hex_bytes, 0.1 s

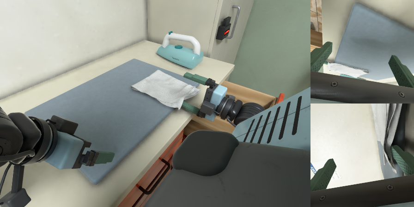R 103 327 460, -80 -4 60, -3 100 3, 108. L -154 318 227, 24 83 51, -90 -1 43, 110. Head -52 40. Camera 1299, 0 64 77, 100 0 0

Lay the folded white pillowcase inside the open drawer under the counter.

7F080C80080A80385F03B800800800800800800000800800
